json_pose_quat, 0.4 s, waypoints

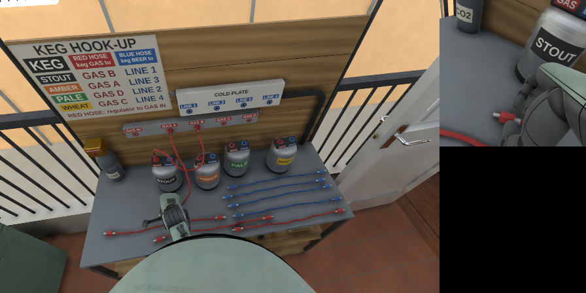R 495 211 22, -2 26 -97, 100 7 -1, 14, tips 22 33 129, 23 80 130, 8 53 89, -14 49 80. Base. Camera 106 -6 953, 63 -5 -78, -9 -100 0
{"arm": {"position": [0.495, 0.211, 0.022], "rotation": [0.097, -0.676, -0.726, -0.086], "gripper": 0.014, "thumb": [0.022, 0.033, 0.129], "index": [0.023, 0.080, 0.130], "middle": [0.008, 0.053, 0.089], "ring": [-0.014, 0.049, 0.080]}, "base": [0.000, 0.000, 0.000]}

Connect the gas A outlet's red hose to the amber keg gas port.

{"arm": {"position": [0.495, 0.211, 0.003], "rotation": [0.094, -0.676, -0.726, -0.088], "index": [0.023, 0.080, 0.131]}}
